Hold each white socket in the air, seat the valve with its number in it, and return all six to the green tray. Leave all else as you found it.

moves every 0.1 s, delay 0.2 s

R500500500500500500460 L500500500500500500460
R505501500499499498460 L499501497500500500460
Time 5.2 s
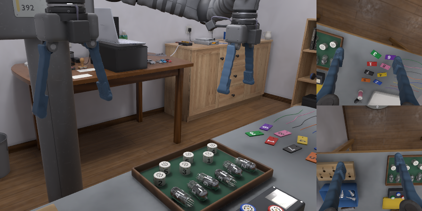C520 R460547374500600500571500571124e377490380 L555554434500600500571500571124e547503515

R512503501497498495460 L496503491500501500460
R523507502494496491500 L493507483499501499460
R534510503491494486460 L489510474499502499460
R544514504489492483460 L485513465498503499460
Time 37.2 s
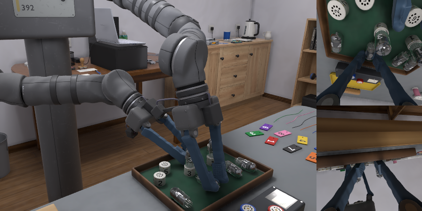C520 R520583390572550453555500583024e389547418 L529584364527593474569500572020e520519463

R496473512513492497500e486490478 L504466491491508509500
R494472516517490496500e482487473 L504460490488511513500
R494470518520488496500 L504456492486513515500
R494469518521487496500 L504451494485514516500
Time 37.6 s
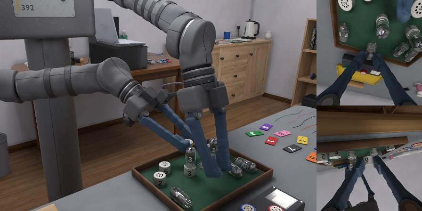C520 R519575392576552460551491586023e387545415 L530575362520592468573508568020e523517466

R495468517522487495500 L504447497484514516500
R496467515523486495500 L503444500484514516500
R497465512523486495500 L502442503484514516500
R498464510523486495500 L501442506484514516500
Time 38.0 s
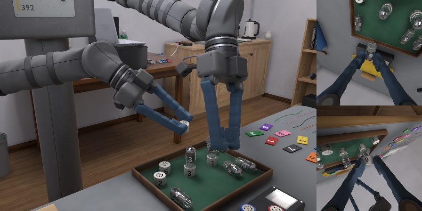C520 R517566398582555482539470587023e381540406 L531560360499588452579531554020e530514474

R498463507523487495500 L499443509484514516500
R499463505523487495500 L498445512484515516500
R500463503522487495500 L496449514484515516500
R502463501522487495500 L495452516485515516500
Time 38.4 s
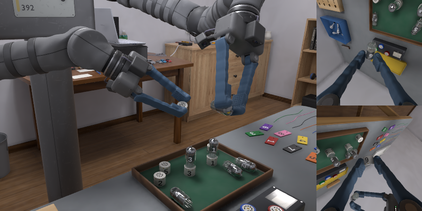C520 R516555401585552508525448581024e378532397 L531542362476576439578552534020e536512481

R503463499522487495500 L493457517485514516500
R503464497523487494500 L491462519485514516500
R504465495523487494500 L489469520484514516500
R505466493523488494500 L487476521484514516500
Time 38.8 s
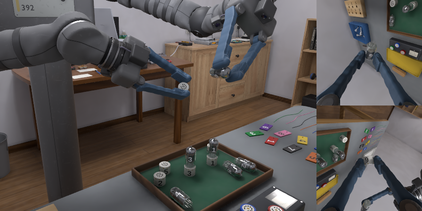C520 R516544401585543531511429569024e379526393 L529527367455559434572569512020e538512487

R506468490522488495500 L485486521485514516500
R506470489521488495500 L485494521486514515500
R506474489518490495500 L485500517488512513500
R505480491515492496500 L487504513491509510500
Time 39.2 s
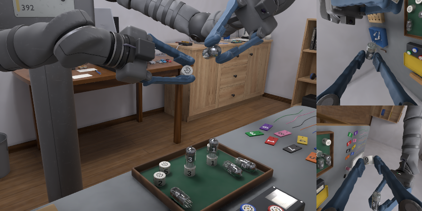C520 R518533399581529551499413550024e386523395 L525519374436539433559580490020e538516492

R503487494510495497500 L490504508
R502494497
L498501502499501501500
hold
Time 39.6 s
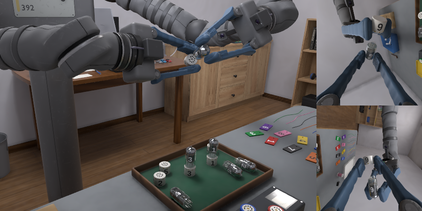C520 R519527396577516562491407535024e397518398 L521520378427525437549584477020e535522493

hold
hold
L500502503
L499503507
L499504510
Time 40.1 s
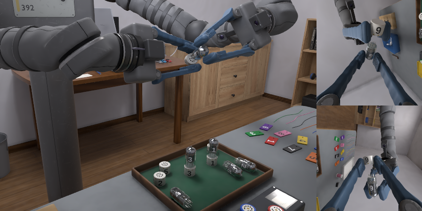C520 R519527396577515562491407534024e398517399 L520520378426524437548584476020e535523493

L498504511
L498504509500501501500
L498503508
L499503506
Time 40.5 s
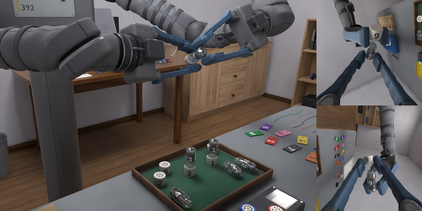C520 R519527396577515562491407534024e398517399 L520521381426525437549584476020e535524496

L499502505
L500502504
L500502503
L500502504
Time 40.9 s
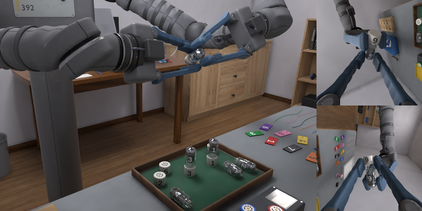C520 R519527396577515562491407534024e398517399 L520522383426524438548585476020e535525498

L500503505
L500504506
L500504506500500499500
L500504505
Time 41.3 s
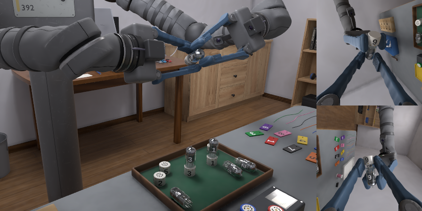C520 R520527396576516563491407535024e399517399 L520523384426524437548585476020e535525499

hold
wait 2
L499505506
L499507509
L499508511501500499500
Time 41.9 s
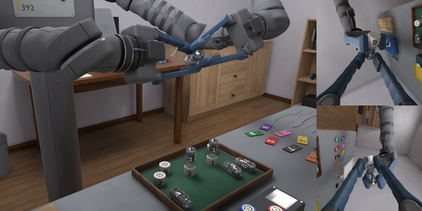C520 R520528397576516563491407535024e399517399 L520523385426524437548584475020e536526501

L499509512
L499509511
L499508510
hold
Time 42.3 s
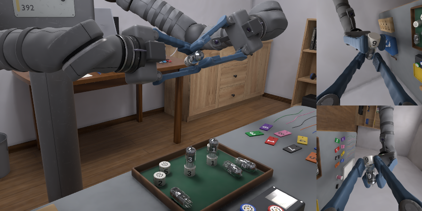C520 R520528398576516564490407535024e399517399 L520524386427523436548584476020e536526503

L499506506
L499504502
L499501498501502499500
L498498494
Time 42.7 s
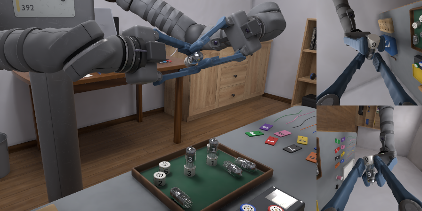C520 R520528398575516564490407535024e399517399 L520524387427523436548584476020e536527505

L498496492
L499496493500501500500
L499496494
hold
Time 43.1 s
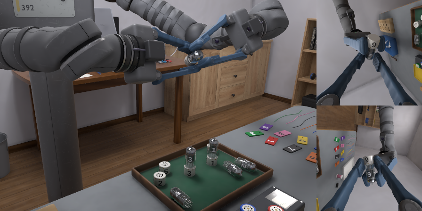C520 R520527396576515563490407534024e399517399 L519523385426524437548584476020e536526502

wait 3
L500500500
L501501501500499500510
L501501502500499500506
hold
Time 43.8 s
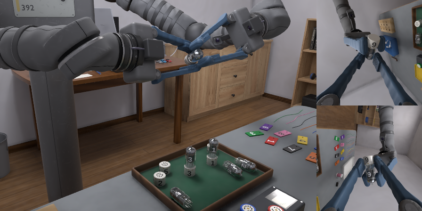C520 R519527395577515562491407535024e398517399 L519523384426524438548584476020e536525500

hold
L500500500
hold
R499501500 L500500500
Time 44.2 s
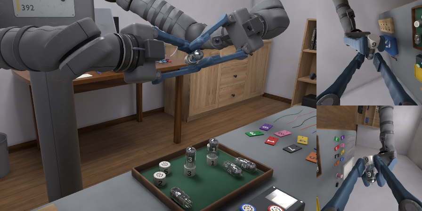C520 R520527396576515563491407534024e399517399 L519523385426524437548584476027e536526501

R495503501 L503498499
R490507502498501501500 L508495499
R488511501493504502500 L512492498500500499500
R489514501487507503500 L516491497501499498500
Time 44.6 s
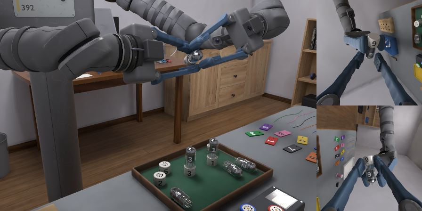C520 R519528396577516562491407535024e398517399 L520523385426524437548584476026e536525501

R492518500482510504500 L516493497502496494500
R495521499480512505500 L515497496503493490500
R498526499479513505500 L514502496504491487500
R501529498478513505500 L514508495504489485500
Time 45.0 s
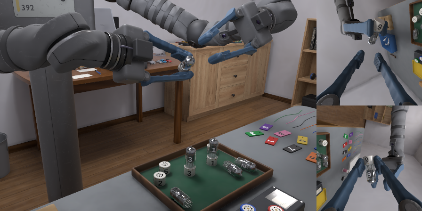C520 R516532396580527553497412548024e389522396 L525521384428527436551583478026e537523499

R503533498478513505500 L513513495504489485500e507491514
R505535497478513505500 L513518494504489485500
R507537496478513505500 L512522494505489485500
R509538496478513505500 L512525493505489484500
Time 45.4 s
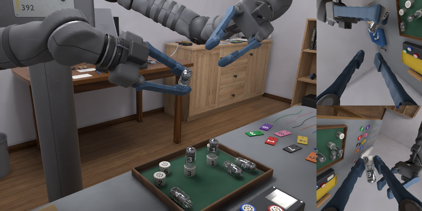C520 R516542395585542533511426567024e381524393 L529523382441541430566575488026e539520503

R510539496477513505500 L512528493505488484500
R510539496477513505500 L511531493505488484500
R511539495477513505500 L511534493505488484500
R511538495477514505500 L511535493505489484500
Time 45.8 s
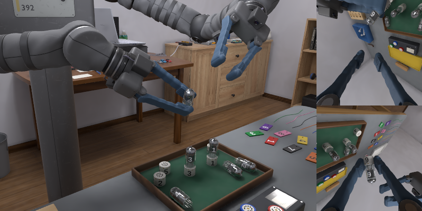C520 R519554394585552510524445580024e380525393 L532531380458553427578563501026e540518506

R511537495477514505500 L511536493505489484500
R509535495477514505500 L511537492505489485500
R508532494478514505500 L511537492504489485500
R506529494478514505500e522524537 L511537492504489485500
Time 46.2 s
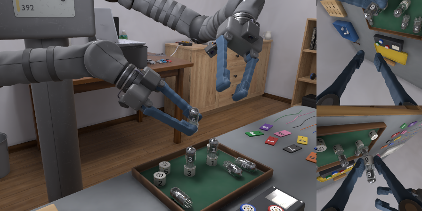C520 R522566393582556485538467586024e385531400 L536542378477563426587548514026e540520507

R504525495479514505500e522519536 L510536493504489484500
R502521496481512505500 L510535493505489484500
R501520498486509503500 L510531494505489485500
R500521499491506502510 L510527494504490486500
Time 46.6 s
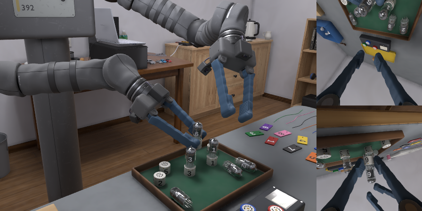C520 R524575391575553461552489585024e391539411 L539554376496569428591532526026e538523505

R499519499 L509523495503491488500
R499516500 L507518496503493490500
R499510499 L505512498502495493500
R500506500
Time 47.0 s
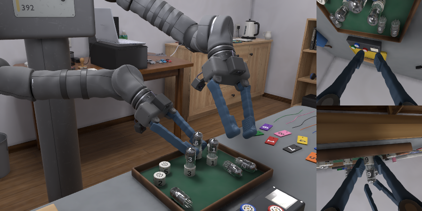C520 R525582391571550451557499582024e395543418 L542563374514571431591518537026e535527502

hold
L500501500
hold
hold
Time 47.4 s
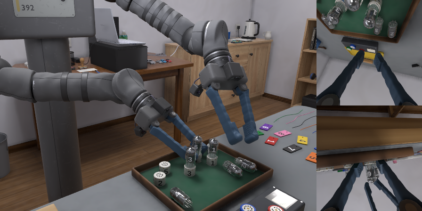C520 R524584391571550451557499582034e395543419 L543565373520571433591513540026e534529500

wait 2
R495495503 L500502500500499500503
R490489506 L501505500501499499500
R483480511 L501508500501498498500
R478474513500501500500e481508495 L501511500501498496500
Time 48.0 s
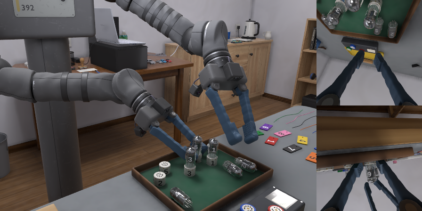C520 R524583391571550451557499582034e395543419 L543565373520571433591513540026e533529500

R474469508500506500500e485510501 L501514500501497495500
R472470497499513500500e491511507 L501516499501497495500
R470477479499518500500 L501517499502496495500
R470487463499522500500 L502517499502496495500
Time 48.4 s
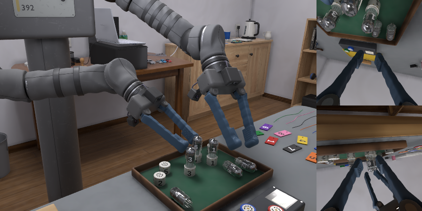C520 R518576394570550450558499581034e389546418 L544568373524571434590509542029e532530499

R473500457500522500500 L501516500502496495500
R478510461500520500500 L501515500501496495500
R485518472500517500500 L501513501501497496500
R490520483499513500500e509501510 L501511500
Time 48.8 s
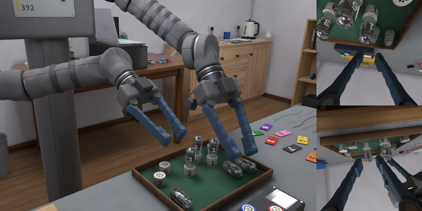C520 R509571386559550436574500568034e388549421 L544573373530571437589504546029e530533498

R495516491 L500507500
R498509497499504500500 L500504500
hold
hold
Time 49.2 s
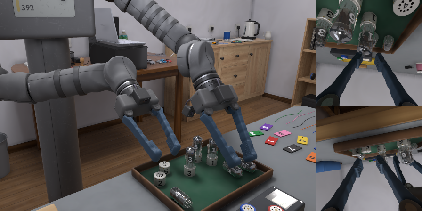C520 R505576379548550428583500555034e390550424 L544577373534571438588500548029e528535497

hold
R500506500 L500505500
R500511500 L499510499
R500515500 L499515499
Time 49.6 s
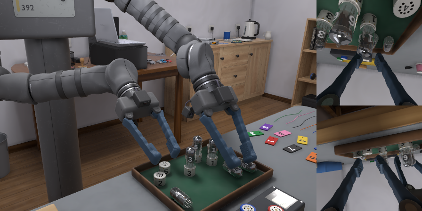C520 R505577378547550427584500554034e391550425 L544578373534571438588500548029e528535497

R500515500 L499515499
R500513500 L500513500
R499510500 L500510500
R500506500 L500506500
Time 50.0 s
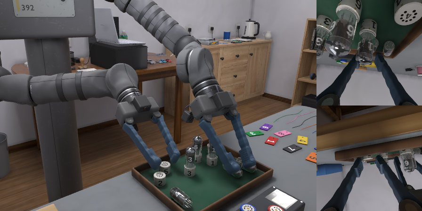C520 R505581378547550427584500554034e391550425 L544581373534571438588500548029e527537497

hold
R500502500
hold
R500500500500500500466 L500500500500500500471
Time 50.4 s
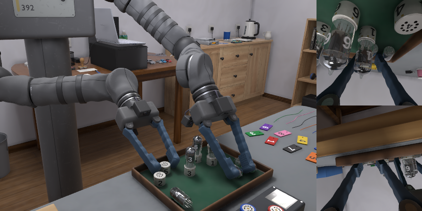C520 R505584378547550427584500554034e391550426 L544584373534571438588500548029e526537497

hold
hold
hold
hold
hold
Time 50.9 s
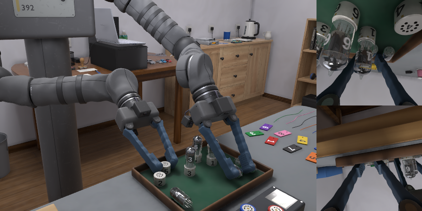C520 R505584378547550427584500554024e391550426 L544584373534571438588500548026e526537497

hold
hold
R500494500 L500493500
R500487500501500500500 L500486500
R500482500503499498500 L499481500499500504500
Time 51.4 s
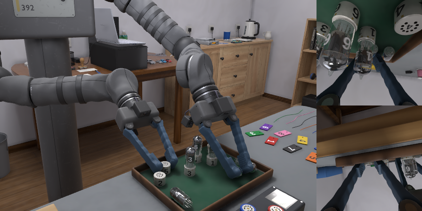C520 R505584378547550427584500554023e391550426 L544584373534571438588500548020e526537497

R500480500506497496500 L498480499499501508500
R501482501510495493500e486499485 L497481499498501515500
R501483501514492490500 L494481497497502520500
R502484501517491488500 L492480495496503523500
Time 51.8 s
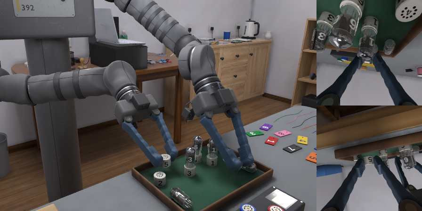C520 R505578378549552430583496555023e390550425 L544578373531572437588505548020e527536497

R502483501519490487500 L489479494496504525500
R502481501519490487500 L487477493496504525500
R501480501519490487500 L485476492496504525500
R501478501519489486500 L482474490496503525500
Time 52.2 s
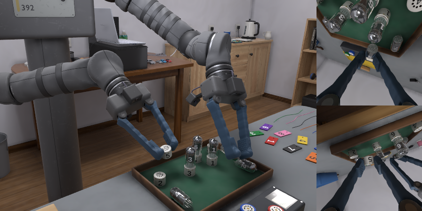C520 R505573379562556445576475560023e384550419 L541572371511574434585528545020e531532498

R501477501519489486500 L481473489495503525500
R501476500519489486500 L480471489495503525500
R501475499519490486500e479485474 L478470488495503526500
R501474499519490487500 L477470488496504526500
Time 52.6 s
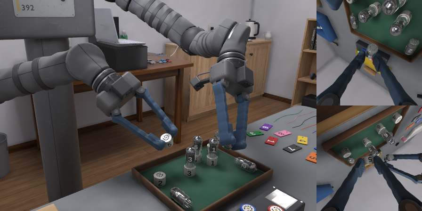C520 R506567379575556464564452561023e376548412 L536564368489571431575552541020e532529496

R500473499519490487500 L477469487496504526500
R500472499519489487500 L476468488496504525500
R500472499519490486500 L476468488496503525500
R500471499520490486500 L475468488496503525500
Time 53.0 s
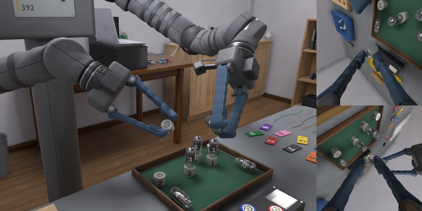C520 R506559379585550484549432555023e370543404 L529555365467561428559573535020e532528492

R500471499520490486500 L476469488495503525500
R499470498519490486500 L475470489495503525500
R499469498519490486500 L476471490495503525500
R500469498519490486500 L476472491496503525500
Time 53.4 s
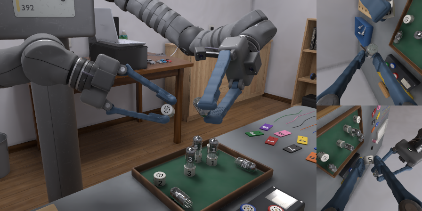C520 R506550379593538503533416543023e366538398 L521545361450547427538588530020e530528488

R500468498519490486500 L477474492496503525500
R500469499519490486500 L478475492496504525500
R499469499519490486500 L479477494496503525500
R499469498519490486500 L481478495495503526500
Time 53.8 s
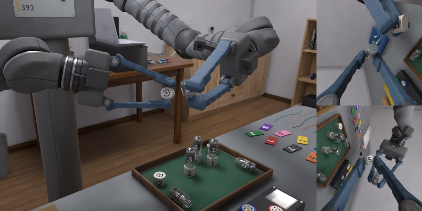C520 R506540378596522520516405527023e367537398 L513536358437528427514596525020e526530483

R499469499519490486500 L482480497495503526500
R499470499519490486500 L485483498495503525500
R499471498519490486500 L486486500496503523500
R499474498517491488500 L488490502497503519500
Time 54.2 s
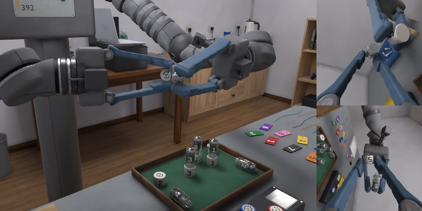C520 R506531378594502533500400507023e373538400 L507529356430505429487597520020e522534480

R499479499514492490500 L491492502498502515500
R499486500509495493500 L494495502e489509498
hold
R500497500
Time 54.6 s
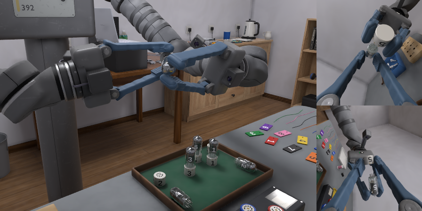C520 R505523377590484540487401488023e380537402 L503525356429489431468593518020e517538478

hold
hold
L499500504500501499500
L498500507501502498500
L498499510501503498500
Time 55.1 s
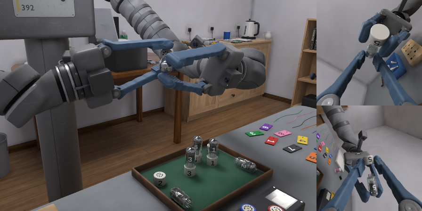C520 R505522377589480541485402486023e382537403 L503525357429487431466593517020e515539478

L499499511
L500499510
L500499509
L501499507
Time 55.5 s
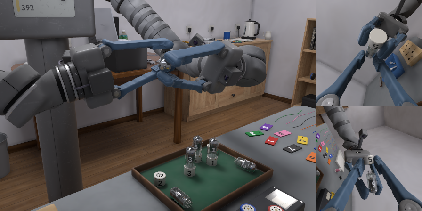C520 R505522377589481541485402486023e382537403 L502525359427489432468593519020e516539479

L500499505
L500499504
L501499504
L501499504
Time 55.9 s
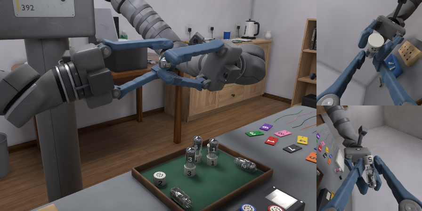C520 R505522377589481541485402486023e382537403 L502525362427489433469593519020e517540482

R500500500501500500500 L502499505
L502499506
L503499507499499500500
R499500498
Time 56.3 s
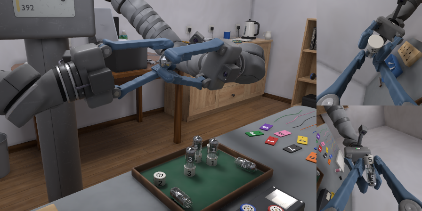C520 R505522377589481541485402486023e382537403 L503524363427489433469593519020e517540483

hold
hold
hold
L502499506
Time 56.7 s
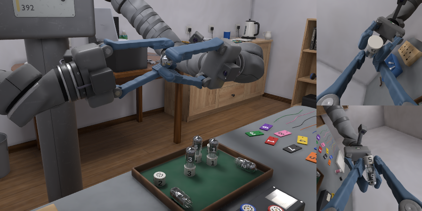C520 R506521378589480542485402485023e382537403 L503524364428489432469593518020e517541484

L503499510
L504498512
L504498513499500499500
L503498512
L503499511
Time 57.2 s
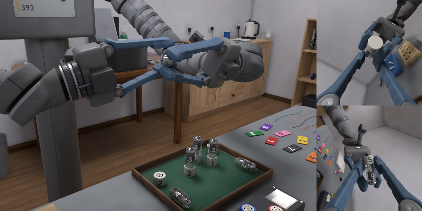C520 R506521379588480542485402485023e383537403 L503524365428489432469593518020e518541486

hold
hold
L500500503499502500500
L498500499500502501500
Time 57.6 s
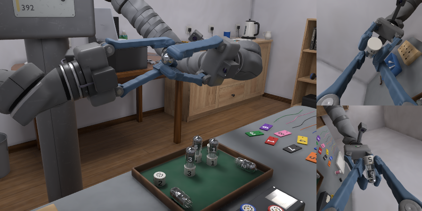C520 R506521380588480543485402485023e383537403 L504524367429489431469593518020e518542488

L497501494500503501500
L496501492
L497501493
L497501494500501500500
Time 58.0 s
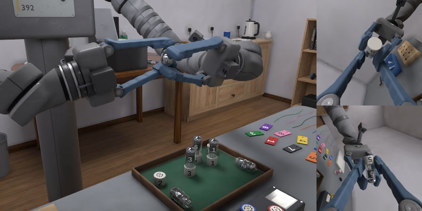C520 R506521379589480542485402485023e382537403 L503524366428489432469593519020e518541486

hold
hold
hold
hold
